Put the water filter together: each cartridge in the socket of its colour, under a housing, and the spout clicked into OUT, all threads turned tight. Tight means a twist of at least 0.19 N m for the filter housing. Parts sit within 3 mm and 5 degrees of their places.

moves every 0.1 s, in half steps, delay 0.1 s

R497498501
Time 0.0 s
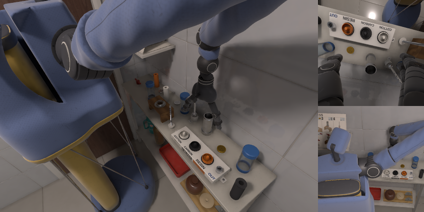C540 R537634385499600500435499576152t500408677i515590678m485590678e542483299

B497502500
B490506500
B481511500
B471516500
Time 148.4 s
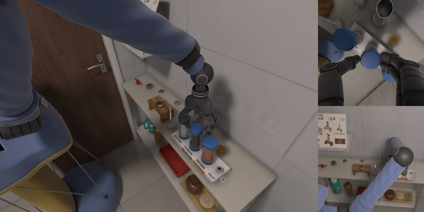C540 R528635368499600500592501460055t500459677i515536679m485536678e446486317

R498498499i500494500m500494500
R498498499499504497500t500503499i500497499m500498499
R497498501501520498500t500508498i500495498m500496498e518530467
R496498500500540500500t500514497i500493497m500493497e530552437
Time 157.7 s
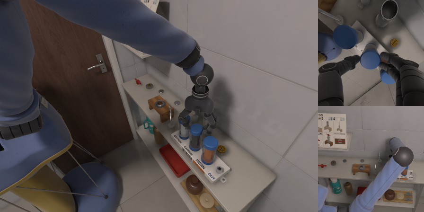C540 R529636368499600500595501469053t500458677i515533678m485534678e446487317

R496496500500502500500i500495500m500495500
R496496500500516500500t500502500i500499500m500499500e515524472
R496498500500536500500t500508499i500495499m500495499e528548440
R496498500500564500500t500514497i500490497m500491497e529554438
R496498500500588500500t500515497i500488497m500489497
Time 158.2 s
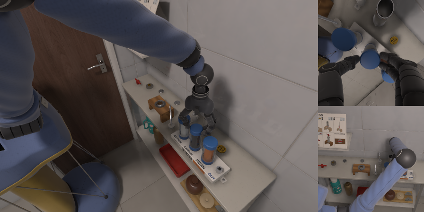C540 R529636368499600500590501457051t500459677i515532679m485533678e448491311

R495498502500598500500t500516497i500487497m500488497
R496496503500600500500
R497496501500600500500
R497498501500602500500
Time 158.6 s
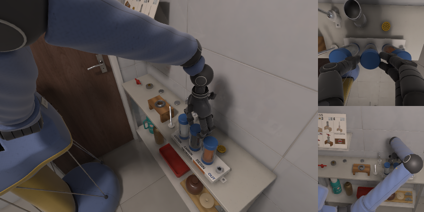C540 R528636367500600500541500409049t500461676i515532678m485532678e451499301

R496498503500602500500
R499498502500600500500
R499498502500598500500
R499498502500594500500
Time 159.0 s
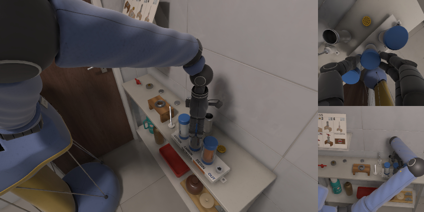C540 R528636367500600500467500406049t500461676i515532678m485532678e454506296

R499498502500590500500
R501498503500588500500e514520492
R501498503501592498500
R501498503501596498500
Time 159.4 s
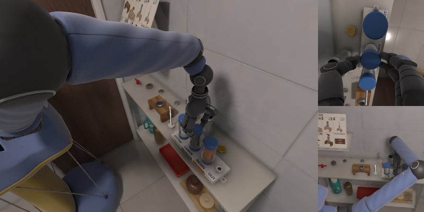C540 R528636367499600500414499449049t500461676i515532678m485533678e456511292

R500498500500596500500
R500498500500596500500
R501498503501596498500
R502498501501596498500
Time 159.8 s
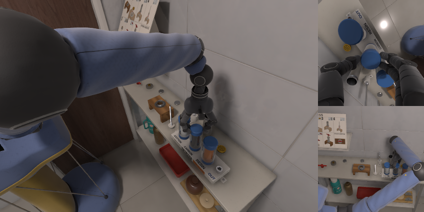C540 R528636368499600500402499519049t500462676i515532679m485533678e459516289

R500498500500598500500
R502498501498598499500t500513497i500485496m500485497
R500498500498596499500
R500498500501596498500
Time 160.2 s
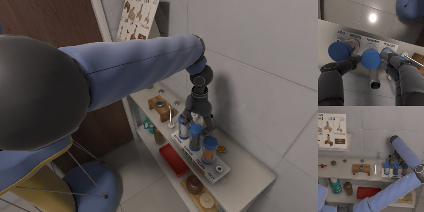C540 R528636368499600500440500580049t500462676i515533679m485533678e461522286

R501498498501596498500
R501498498500596500500
R501498498498598499500
R501498498498598499500
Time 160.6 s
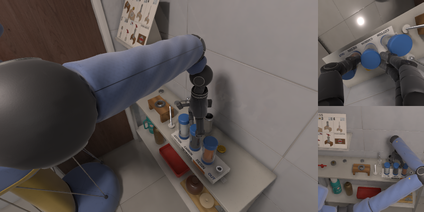C540 R528636368499600501507499600049t500462676i515532679m485533678e462526283

R501498498500596500500
R499498497500594500500
R499498497500592500500
R499498497500590500500e502498505
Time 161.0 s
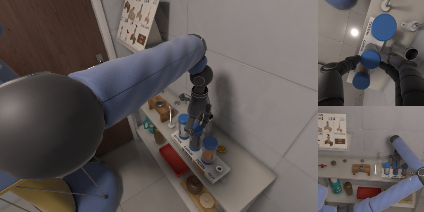C540 R528636368500600500572500570049t500461677i515532678m485533678e463530282

R499498497500582500500e489462519
R498498499498572499500e482440529
R496498498498560499500e485448528
R496498498500548500500
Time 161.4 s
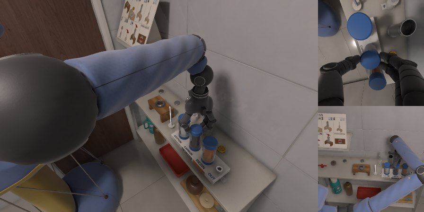C540 R528636368500600500599500516049t500461677i515531678m485532678e461523285

R497498496500540500500e501502498
R497498496500536500500
R496498500500526500500
Ri500488497m500488497
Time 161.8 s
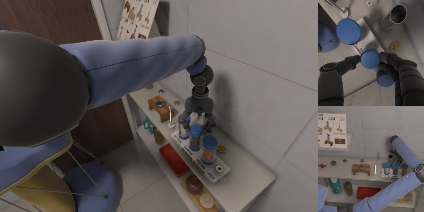C540 R529636368500600500599500485049t500460677i515531678m485532678e460520287

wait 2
R495496497t500509498i500493498m500492498
Rt500501500i500499500m500498500
Rt500499500i500501500m500501500
Rt500497500i500502500m500502500
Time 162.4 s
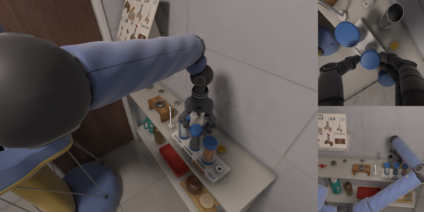C540 R529636368500600500598500481050t500460677i515532678m485533679e460521286

R496496498t500496500i500503500m500503500
Rt500494500i500507500m500508500
Rt500497500i500509499
Rt500501500m500505499
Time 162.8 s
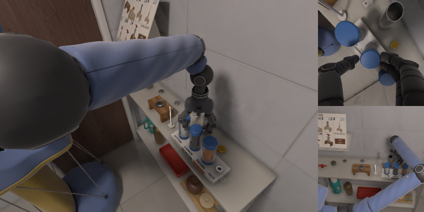C540 R528636367499600500598501480060t500455677i515537679m485538679e460521286

R497492501i500504500
R497462501i500501500
R497436501
R495450502i500499500
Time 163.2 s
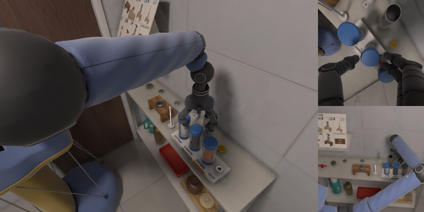C540 R529631368499600500598501480063t500456677i515542678m485541678e459519286

R497480501
hold
hold
hold
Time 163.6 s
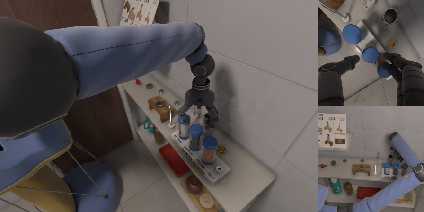C540 R529628368499600500598501480062t500457677i515542678m485541678e458517287

Rt500493502i500507502m500507502
Rt500477505i500523504m500523504
R496496500t500465503i500536502m500537502
Rt500462499i500537499m500537499
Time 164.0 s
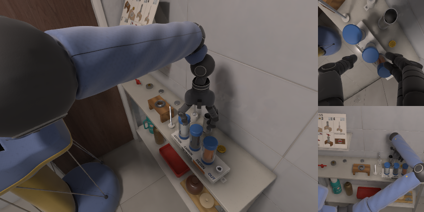C540 R528627368499600500598500480089t500443681i515555681m485554681e458517287

Rt500474496i500527497m500527497
Rt500483496i500517497m500516497
Rt500491497i500508498m500508498
hold
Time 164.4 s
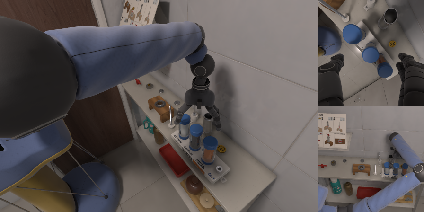C540 R528627368499600500598501480152t500410677i515589679m485588679e458517287

R496496503501494498500t500504500i500496500m500497500
R492496507501470498500t500513500i500488500m500489500
R487494511500440500500m500489500
R484492516498418499500t500510499i500490499m500490499
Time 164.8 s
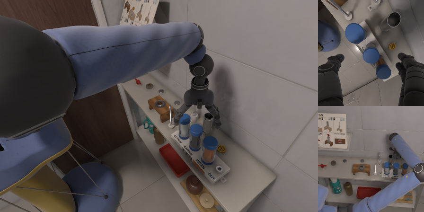C540 R528627368500600500600500496144t500416677i515582679m485582679e457516287

R482494520499406497500t500508499i500490499m500490499
R481492519501400498500t500507500i500489500m500489500
R483492518500400500500t500506500i500489500m500488500
R485492519498400499500t500506500i500488500m500488500e490468527
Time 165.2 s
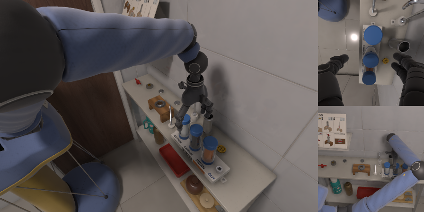C540 R524626373501600500578499562121t500426677i515570678m485570678e455511290

R485492524499400497500t500507500i500489500m500488500e489468528
R487488525499402497500t500508500i500488500m500488500
R488488523498402499500t500508500i500488500m500488500
R488490523498400499500t500509500i500488499m500488498
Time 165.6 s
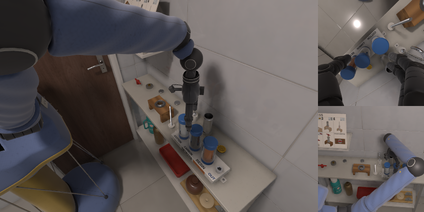C540 R522625377502600500514500599099t500434677i515556678m485556678e452503296

R489490524499400497500t500509500i500488494m500488493
R491490525499400497500t500509500i500488488m500488488
R492488527499400497500t500509500i500487483m500487484
R494488528499402497500t500509498i500489487m500489488e489470542
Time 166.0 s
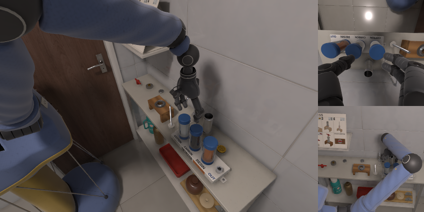C540 R521624383502600501442501582073t500445677i515540670m485540669e449496303

R495488529497402496500t500512492i500489493m500490493e489470546
R497488530497400496500t500512487i500490498m500491498e491472545
R499488531497400496500t500513484i500495500m500495500
R501488532497400496500t500511489i500496500m500496500
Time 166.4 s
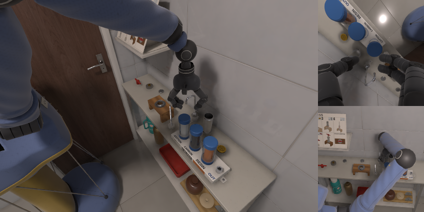C540 R520622389503600501402503520045t500459667i515527660m485527660e446488313

R502488533496400498500t500509494
R502486533497402496500t500507498
R503486536497404496500t500506500e501492532
R503484536497406496500t500494503i500499500m500499500e515506519
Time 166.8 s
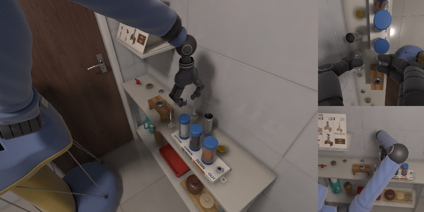C540 R522620396504600502410504456033t500470658i515525660m485525660e443482324

R505484537497406496500t500503500e520512513
R508482536497406496500e520514513
R507480538496406495500e520514513
R508480541496404495500e523516517
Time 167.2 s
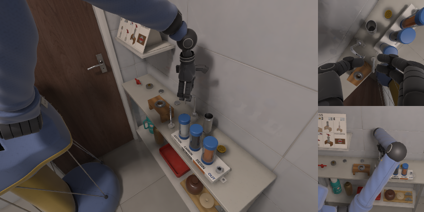C540 R524617405504600503470504405029t500473659i515524660m485524660e445482328

R508482543496404495500e524516518
R508496541496412495500e534528512
R509516534496424495500e552546501
R506522522498448499500e546544495
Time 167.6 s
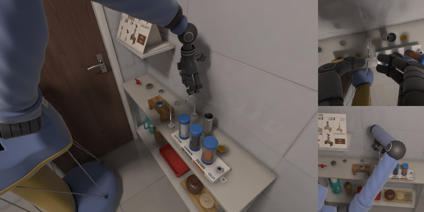C540 R526616414506600503537501407028t500474659i515524660m485524660e449485332

R502510508500476500500e525524496
Ri500501500
hold
hold
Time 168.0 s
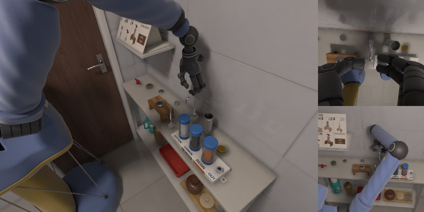C540 R527618415505600503553500415028t500474658i515524660m485524660e455490331

hold
hold
R498498499
hold
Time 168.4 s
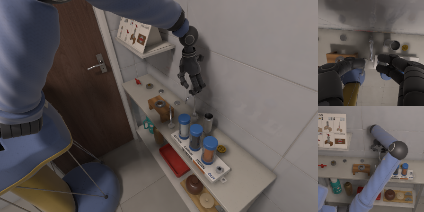C540 R527618415505600503552500415028t500474658i515525660m485524660e455490331

hold
R497500501
R497516501e524526493
R499532502e542546482
R500540500e548556478
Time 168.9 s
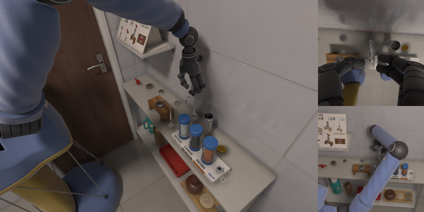C540 R527620416505600503553500415028t500474658i515525660m485524660e456492330

R500538500e545556481
R497532501e540554481
R497526501e536550483
R497514501e525534491
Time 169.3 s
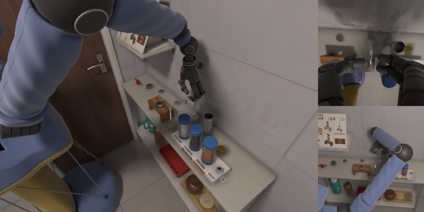C540 R528628416505600503552500415028t500474658i515525660m485524660e465503325

R497504501
hold
hold
hold
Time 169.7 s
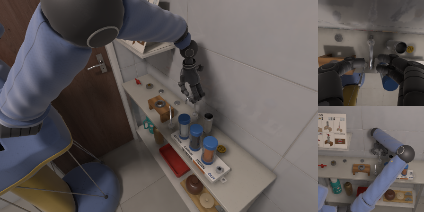C540 R528631416505600503552500415028t500474658i515525660m485524660e468507324

hold
hold
R496494500
hold
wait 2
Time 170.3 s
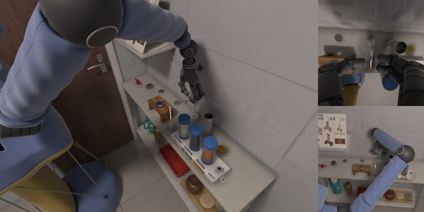C540 R528631416505600503552500415028t500474658i515525660m485524660e467506323

Rt500504500i500496500m500496500
R497496501t500505500i500495500m500495500
Ri500495500m500495500
Rt500503500i500495500m500495500
Rt500503500i500495500m500495500
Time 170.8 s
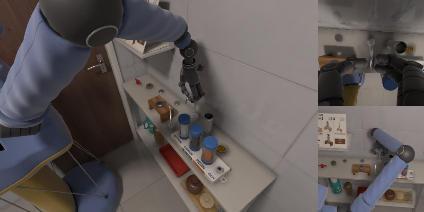C540 R528631416505600503552500415019t500479658i515520660m485520660e467506324

Ri500495500m500495500
Rt500503500i500495500m500495500
Rt500503500i500495500m500495500
Rt500504500i500495500m500495500
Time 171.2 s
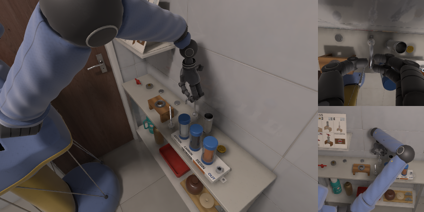C540 R528631416505600503552500415010t500482659i515515660m485514660e467506324

Rt500504500i500495500m500495500
Rt500504500i500495500m500495500
R497494501t500500499i500499500m500499500
R497482501t500502498i500498498m500498498
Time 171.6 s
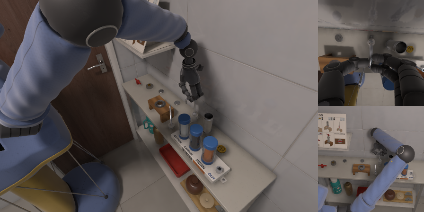C540 R528630416505600503552500415003t500484659i515511661m485510661e467506324

R496468498
R493448487t500504498i500497498m500497498
R490436472499500502500m500496498
R486448438496500503500t500505498i500496498
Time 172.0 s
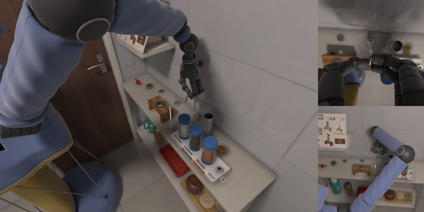C540 R527623414505600504552500415003t500485658i515510660m485510660e465504322

R486470408495500504500m500495498e479504434
R496486391t500506497
R508492388i500495498
R524492393t500507496m500494497
